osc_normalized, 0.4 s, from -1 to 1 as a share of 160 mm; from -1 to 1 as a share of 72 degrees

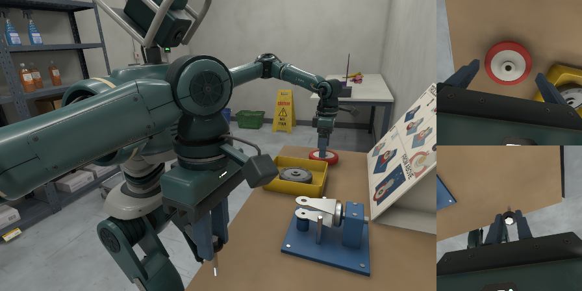R 352 -325 173, 0 0 -100, -13 -99 0, 25. L 430 367 52, -1 -1 -100, 0 -100 1, 110. Base. Camera 500 -570 419, -44 83 -35, 89 44 -7

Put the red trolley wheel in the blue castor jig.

[0.000, 0.000, 0.000, 0.000, 0.000, 0.000, 1.00, 0.000, 0.002, -0.022, 0.000, 0.000, 0.000, -1.00, 0.000, 0.000, 0.000]
